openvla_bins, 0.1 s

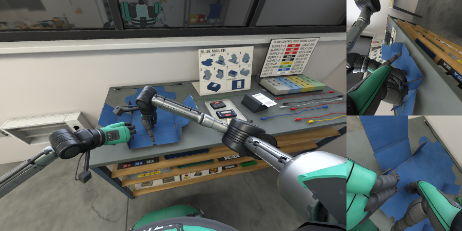R -110 86 555, 17 90 40, -37 -31 87, 96, tips 15 -12 123, 21 106 124, 4 104 125, -13 107 122, -28 104 102. L -212 92 512, -19 11 98, -96 17 -20, 0, tips 18 -46 119, 22 -59 123, 5 -60 122, -12 -70 122, -28 -72 109. Base. Head -12 41. Camera 498, 1 -70 -71

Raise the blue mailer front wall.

128 128 128 128 128 128 255 128 128 128 128 128 128 128 128 128 128 128 128 128 128 128 128 125 130 113 131 126 0 128 128 128 128 128 128 128 128 128 128 128 128 128 128 128 128 128 128 128 128
